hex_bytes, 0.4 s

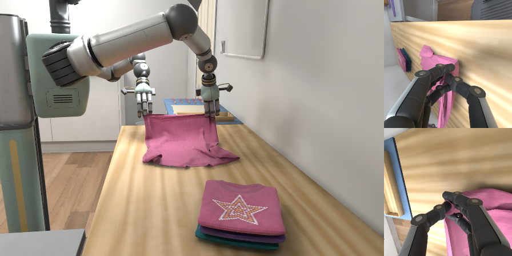R 92 285 1267, 12 94 32, 13 30 -94, 0, tips 0 -2 142, 23 -1 143, 0 14 149, -23 1 143. L -194 288 1243, 15 73 -67, -15 69 71, 0, tips 0 3 142, 23 4 143, 0 -14 149, -23 4 143. Base. Camera 398, 1 27 96, 100 -3 0

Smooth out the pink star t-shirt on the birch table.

7E07938CF77A8377F0FFF8008008008008008008008008008008008007EC9027EF78E845834FFF800800800800800800800800800800800800800800800
